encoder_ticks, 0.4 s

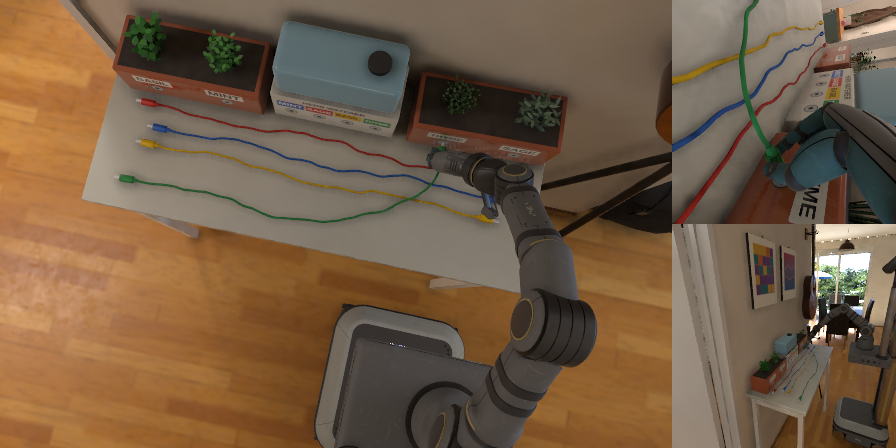R joints 11 44 11 95 -115 -35 22, 576 94 49, 50 1 -87, -2 100 0, 3, tips 14 29 104, 15 51 105, 6 38 53. Torso joints 579. Base. Camera 236 266 1138, 14 1 -99, 21 -98 2
2170,2547,2176,3129,741,1645,2294,3,14,29,104,15,51,105,6,38,53,579,0,0,2048

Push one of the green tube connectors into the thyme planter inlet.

2153,2566,2157,3086,719,1632,2334,0,16,55,92,18,25,92,6,38,53,579,0,0,2048
